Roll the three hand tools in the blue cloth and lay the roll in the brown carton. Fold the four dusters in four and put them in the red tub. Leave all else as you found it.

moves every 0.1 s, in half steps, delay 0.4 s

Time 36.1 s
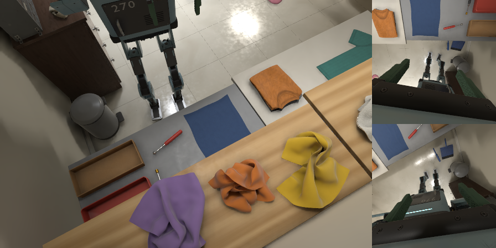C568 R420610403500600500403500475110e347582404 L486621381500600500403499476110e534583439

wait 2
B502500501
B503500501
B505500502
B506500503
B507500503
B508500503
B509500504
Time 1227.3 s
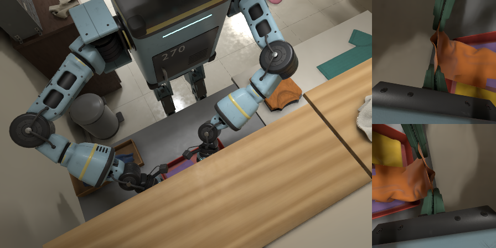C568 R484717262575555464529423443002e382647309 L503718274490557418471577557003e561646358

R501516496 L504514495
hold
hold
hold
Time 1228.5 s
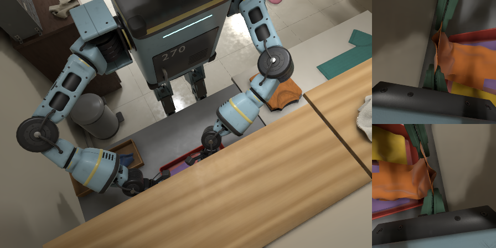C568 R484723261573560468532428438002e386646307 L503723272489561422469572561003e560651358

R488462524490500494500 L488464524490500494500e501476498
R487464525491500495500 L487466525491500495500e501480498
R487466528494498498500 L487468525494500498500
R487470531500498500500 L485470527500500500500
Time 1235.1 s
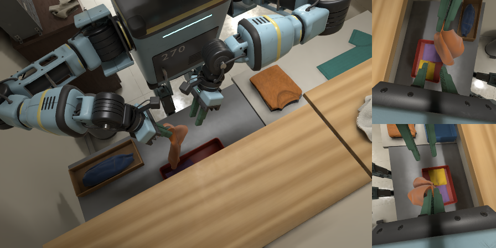C568 R477666311556583501543472414002e369628320 L496666321471586458457528586030e584615373

R500488500502500504500 L536454525503502515500
R502482504502502507500 L542458530501502517500
R502480504502502507500 L539474525500502518500
R499474502503504505500 L533490517496498523500
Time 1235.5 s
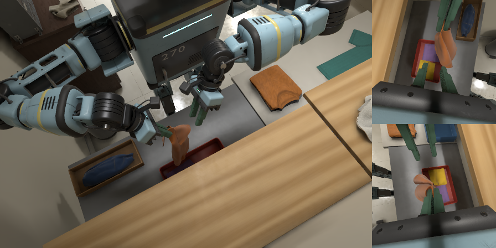C568 R477666311556583501543472414002e369628320 L496666321471586458457528586030e584615373

R500468503505508504500 L532502511490494528500
R503460505505510504500 L532512509488492529500e557550556
R505454507503510505500 L533518507488492529500e550552558
R506450508503510505500 L533524504488492529500
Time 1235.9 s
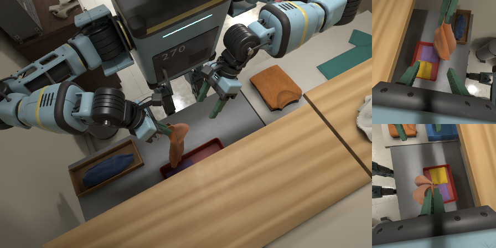C568 R477662311552585502543476413002e371626319 L505657327458581458454521586065e596617383

R506448508505510504500 L531526503488492529500
R508448506505510504500e515464497 L529530503488492529500
R508448506502508504500 L527528502487492528500
R509450508502508504500 L525524505487492528500
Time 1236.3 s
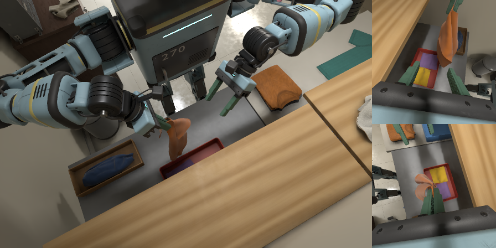C568 R477654312550587501538479410002e374621318 L512660328446568450446518582065e608628394

R509452508505510504500 L522520505485492527500
R509456508505510504500 L519520505479496519500
R512456507503508503500 L519518505471500507500
R512458507502508501500 L519516505467502501500
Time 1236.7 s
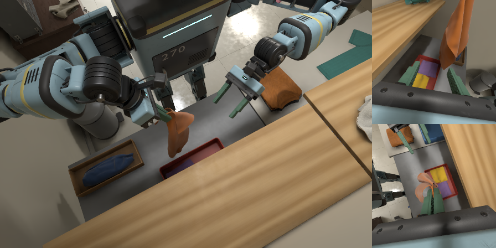C568 R479641314547588499532483407002e378614317 L519667329436547440437512577065e616643407

R514458509503510500500e520466507 L516518506467502501500
R515458510504510501500 L515518507467502501500
R515458510504508501500 L516518509467502501500
R516458509503508503500 L516518506467502501500
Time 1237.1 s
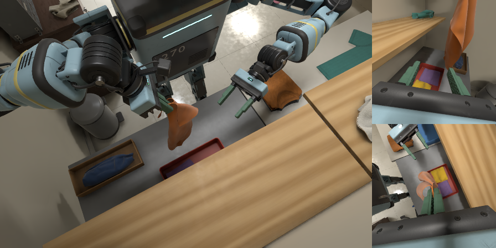C568 R481632316545589499526486405002e383607317 L523670330433530433434516573065e618655419

R518458510503508503500 L516518506467502501500
R519462511503508500500 L513516506467502501500
R518462510503510500500e529484496 L512516507466502503500
R519464511503510503500 L510514506466502503500
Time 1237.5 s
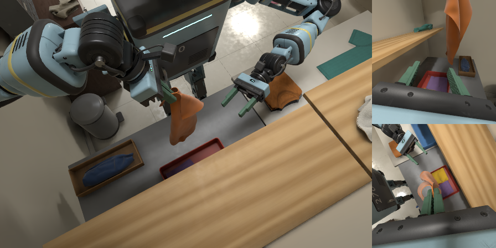C568 R484622318544590498519489402002e387601318 L527675332431510428435535567065e617665428

R519468511503508503500 L510512506469502503500
R519466511503508500500 L509506505467502501500
R521470510504510501500 L506506505467502501500
R522474511503510503500e534482500 L505502507467502501500
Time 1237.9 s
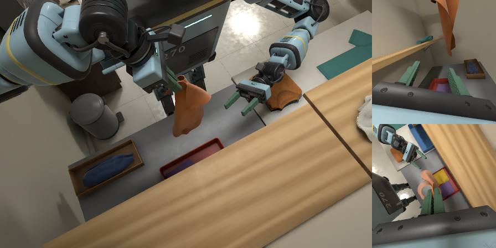C568 R488613320542591497512491401002e393595318 L530678333430491429436550557065e614675434

R522476511502508501500e534490494 L505500507469502503500
R522480511503506500500 L506498502469496503500
R521482510503506500500 L504496501469488503500
R522480511502506501500 L503496503471486504500
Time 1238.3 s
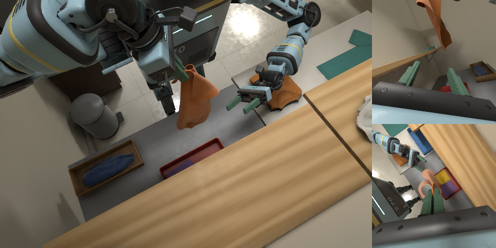C568 R493606323541591497505494400002e400590319 L532680335429473435436563544065e610683436

R522478514 L503494505471486504500
R524480512502504501500 L503496505472486502500
R525482511503506500500 L502496507472486502500
R525484511500506500500 L502496507471486504500
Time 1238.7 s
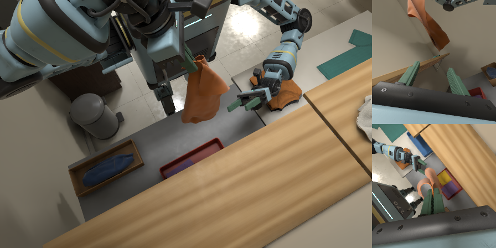C568 R498602325540592496501496400002e407587318 L533679335433457440433570525065e605690437

R525484513500506500500 L501494508471486504500
R527484515502506501500 L501494508471486504500
R527484515503504500500 L501496508471486504500
R528486513503504500500 L499496510471486504500
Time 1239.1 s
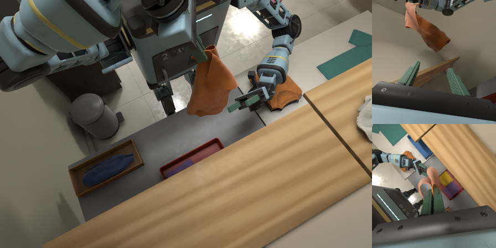C568 R503597328539592496497497400002e413583320 L534678337440443444430572502065e598698438

R528488513502506501500 L499496510472488502500
R528490513500506500500e536492507 L499498510472488502500
R530490514500504500500e536496504 L500496513471486504500
R530492514502504501500 L498496512471486504500
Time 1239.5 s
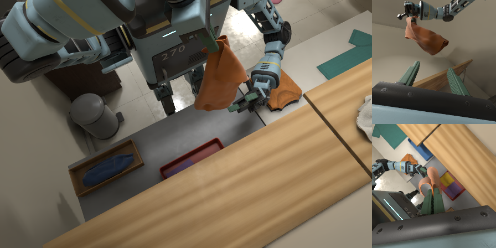C568 R508594331538592495494498400002e420580322 L534677339446431452429568481065e591705437

R528490516503506500500 L498496512469486503500
R530496514503506500500 L497500513472486502500
R528498513500504500500 L498498512473488504500
R518498510500502500500 L499498507483492501500
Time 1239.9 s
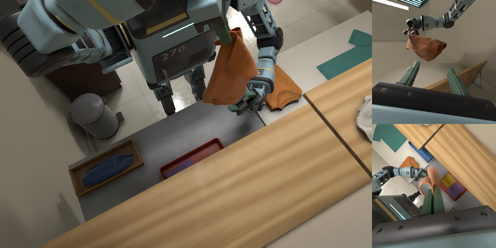C568 R515592334537593495490499401002e427578324 L534676341453419465431558456065e584710435

L500498503494498500500
hold
hold
hold
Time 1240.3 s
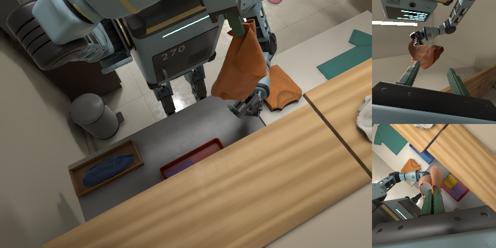C568 R522591337537593494486499401002e434576327 L534676344458412478435546439065e577714431

hold
hold
hold
hold
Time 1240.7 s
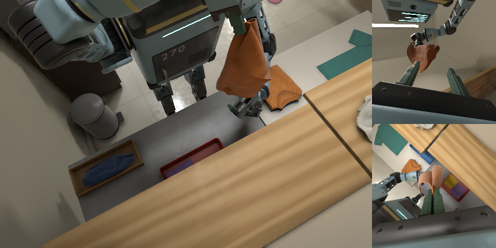C568 R522591338537593495486500401002e435576327 L534676344458412479436546439065e577714430

hold
hold
hold
hold
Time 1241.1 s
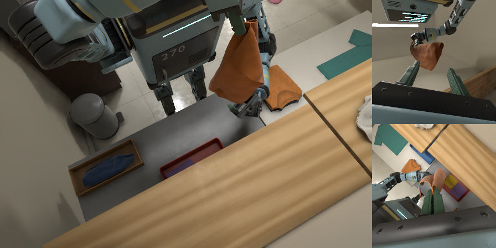C568 R522591338537593495486500401002e435576327 L534676344458412479435546439065e577714430

hold
hold
hold
hold
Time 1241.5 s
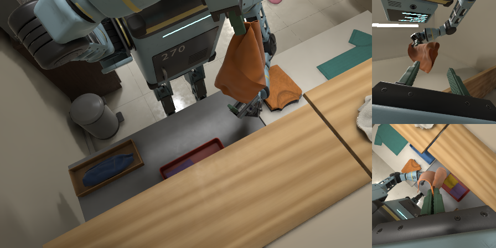C568 R522591338537593495486500401002e435576327 L534676344458412479435546439065e577714430

hold
hold
hold
hold
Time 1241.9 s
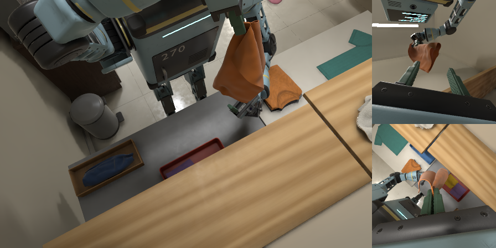C568 R522591338537593495486500401002e435576327 L534676344458412479435546439065e577714430

hold
hold
hold
hold
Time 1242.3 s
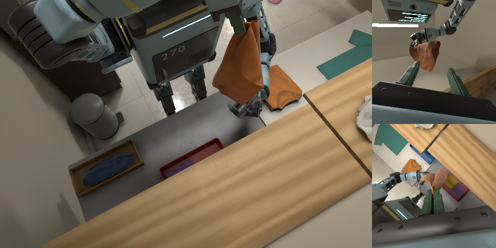C568 R522591338537593495486500401002e435576327 L534676344458412479435546439065e577714430

hold
hold
hold
hold
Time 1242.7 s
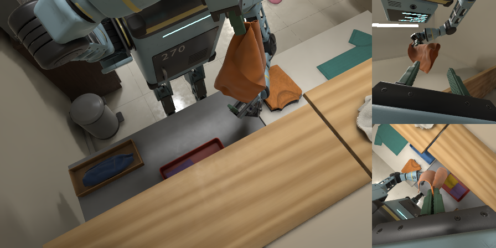C568 R522591338537593495486500401002e435576327 L534676344458412479435546439065e577714430

hold
hold
hold
hold
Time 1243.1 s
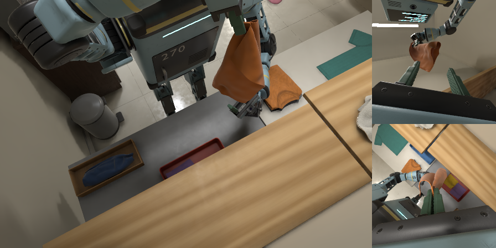C568 R522591338537593495486500401002e435576327 L534676344458412479435546439065e577714430

hold
hold
hold
L502494488494494508500
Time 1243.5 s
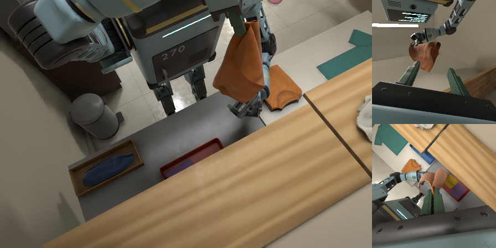C568 R522591338537593495486500401002e435576327 L534676344458412479435546439065e577714430

L504488480489490517500
L504486477486488520500e463514464
L504486477486488520500
L505488475486490520500
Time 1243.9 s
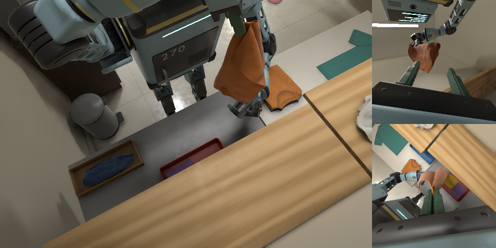C568 R522591338537593495486500401002e435576327 L534676344458412479435546439065e577714430

L505486475486488520500
L504486477489488519500
L505488478489488519500
L505488478486488520500
